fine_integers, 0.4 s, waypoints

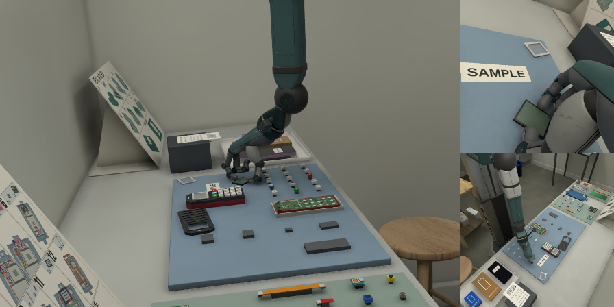R 546 -143 808, 13 17 -98, 82 -57 0, 16, tips 18 25 106, 17 67 107, 6 44 68. Camera 462 1191 1249, 8 -96 -26, -99 -5 -9
54567,-14261,80837,-26889,-13976,-2932,1584,1764,2466,10637,1721,6742,10743,634,4357,6796

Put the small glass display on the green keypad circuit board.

54528,-14419,80794,-25924,-17176,-827,1291,1735,2576,10534,1758,6444,10629,633,4354,6676
